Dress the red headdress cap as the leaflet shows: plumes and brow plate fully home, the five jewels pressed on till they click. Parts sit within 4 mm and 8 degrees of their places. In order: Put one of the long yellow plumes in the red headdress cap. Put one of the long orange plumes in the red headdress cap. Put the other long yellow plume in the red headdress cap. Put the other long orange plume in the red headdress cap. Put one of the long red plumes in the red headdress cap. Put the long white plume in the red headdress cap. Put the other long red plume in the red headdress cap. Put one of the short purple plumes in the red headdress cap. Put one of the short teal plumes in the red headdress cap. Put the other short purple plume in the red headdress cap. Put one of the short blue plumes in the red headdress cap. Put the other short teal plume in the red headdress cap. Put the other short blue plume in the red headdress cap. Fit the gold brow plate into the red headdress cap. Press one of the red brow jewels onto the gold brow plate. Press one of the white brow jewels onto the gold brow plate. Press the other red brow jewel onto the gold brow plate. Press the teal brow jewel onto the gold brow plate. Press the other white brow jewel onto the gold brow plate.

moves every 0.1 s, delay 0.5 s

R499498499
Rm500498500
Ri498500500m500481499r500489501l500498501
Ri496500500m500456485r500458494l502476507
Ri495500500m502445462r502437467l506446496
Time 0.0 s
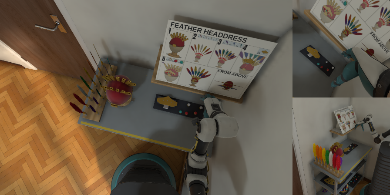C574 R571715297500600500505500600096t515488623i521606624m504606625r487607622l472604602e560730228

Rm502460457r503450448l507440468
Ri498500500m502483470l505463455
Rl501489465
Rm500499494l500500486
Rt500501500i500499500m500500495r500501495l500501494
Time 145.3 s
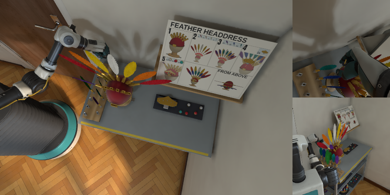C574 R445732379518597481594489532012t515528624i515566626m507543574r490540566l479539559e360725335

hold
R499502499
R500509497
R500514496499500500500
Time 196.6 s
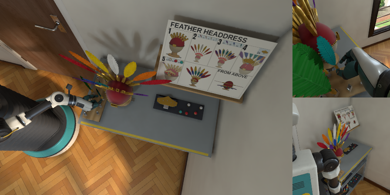C574 R432771327555566552568500427010t515529624i515565625m506543574r490541566l478539560e324727276

hold
hold
Rt500504500i500495500
hold
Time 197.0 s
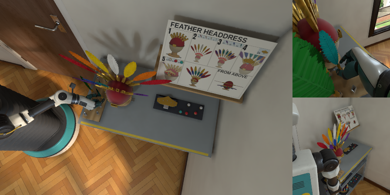C574 R435774329555566551568500427010t515529624i515565625m506543574r490541566l478539560e327726279

Rt500504500i500495500
Rt500504500i501495500
Ri501495500
Rt500504500i501495500
Rt500502499i500497499
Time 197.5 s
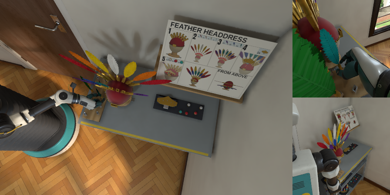C574 R435774329555566551568500427008t515530624i515563626m506543574r490541566l478539560e327726280

Rt501507498i501493497m500500498r500500498l501501499
Rt501511496i502489495m500500497r500500497l501501497
Ri502490496m500500497
Rt501511497i501490497m500500497r500500497l501500497
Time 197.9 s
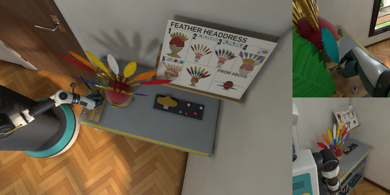C574 R435774329555566551568500427002t515534625i516558626m506543574r490541566l478539560e327726280

Rt501511497m500500497r500500497
Rm500500497l500500498
Ri502489496m500500497r500500497l500500498
hold
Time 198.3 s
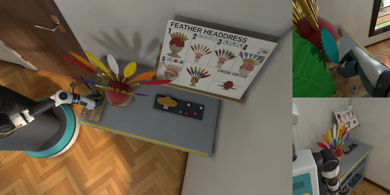C574 R435774329555566551568500427000t515535624i516556625m506543572r490541564l479540557e327726280

R499497500m500500497r500501497l500501498
R499492500500499499500
R499486500m500500497r500501498l500501498
R499482500
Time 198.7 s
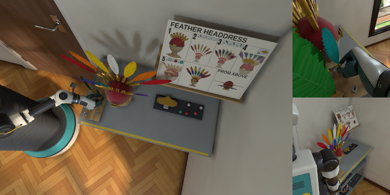C574 R435774329555566551568500427000t515535624i516557626m507543568r490540561l479540555e327726280

R499482499
R498484496m500501499r500501499l500501499
R499484492499501501500
R502483486497500505500
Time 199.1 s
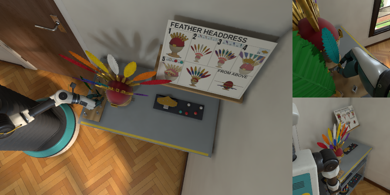C574 R435771329555565552569500427000t515535624i516556625m507544565r490541558l478541552e326727278

R505483481497497509500
R508483481498493511500
R511482483498490511500
R512481487498487511500
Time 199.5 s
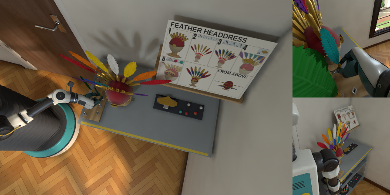C574 R435765328555566552569500427001t515535624i516556625m507544563r490542557l478542551e326727276

R512481490498485510500
R513481492499484509500
R514480492500484508500
R516478493501483507500
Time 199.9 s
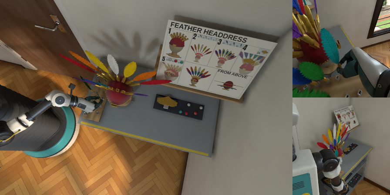C574 R437759320542574553573507432001t515535624i516556625m507545563r490542556l478542551e333724266

R517476494503483506500
R519472495506484503500
R521468497508484501500
R522465499509485499500
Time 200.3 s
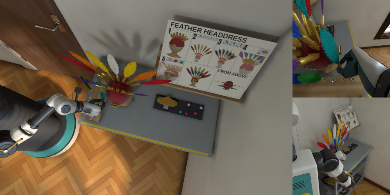C574 R442752316519579558585517450001t515535624i516556625m507545563r490542556l478542551e345715255

R522462500510486496500
R521460501511488494500
R520460503512490493500
R519462505513492492500
